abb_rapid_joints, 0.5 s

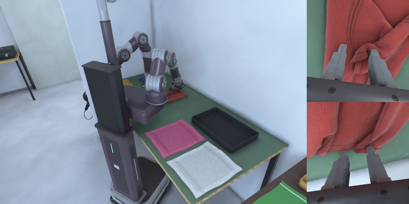R joints -12 39 60 47 -41 -3 62, 607 -70 814, 56 15 -82, 8 97 23, 33. L joints -26 48 3 127 0 2 -4, 342 51 827, 1 -1 -100, 50 86 0, 40. Torso joints 718. Base. Camera -771 -760 1629, 69 50 -52, 54 -84 -7
T_ROB_R: MoveAbsJ [-11.6,39.1,60.4,47.0,-40.8,-2.6,61.8], vmax, fine, tool0;
T_ROB_R: g_MoveTo 32.5;
T_ROB_L: MoveAbsJ [-26.2,47.9,3.1,126.6,-0.2,1.6,-3.8], vmax, fine, tool0;
T_ROB_L: g_MoveTo 40.1;
Set_torso [718.0];
Set_base [0.0,0.0,0.0];

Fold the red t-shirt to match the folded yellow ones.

T_ROB_R: MoveAbsJ [-11.4,33.5,58.5,54.4,-41.6,3.0,59.7], vmax, fine, tool0;
T_ROB_L: MoveAbsJ [-29.6,44.0,2.2,128.4,-1.7,4.7,1.2], vmax, fine, tool0;
Set_base [0.0,0.1,0.0];
